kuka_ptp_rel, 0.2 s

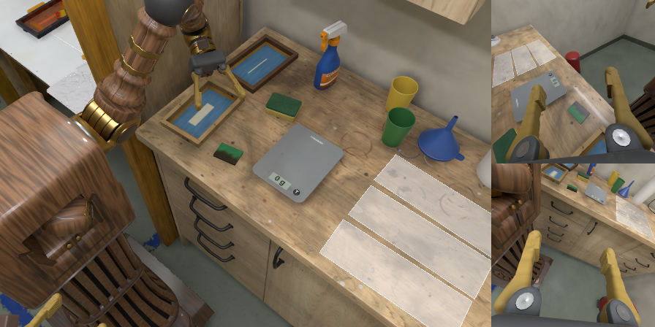R joints 145 59 37 133 -5 -35 89, 312 -92 175, -10 88 -47, 98 17 11, 100. L joints 161 23 -100 129 57 -105 19, 177 458 205, 81 -46 -37, -45 -89 12, 100. Torso joints 372. Camera 678 -48 979, -36 43 -83, 77 64 0

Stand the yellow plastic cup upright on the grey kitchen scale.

R: PTP_REL {A1 0.26, A2 -0.02, A3 0.07, A4 -0.03, A5 0.08, A6 -0.13, A7 0.24}
L: PTP_REL {A1 0.01, A2 -0.23, A3 -0.22, A4 -0.09, A5 -0.13, A6 -0.29, A7 0.19}
SET_torso({t1 -18.5})
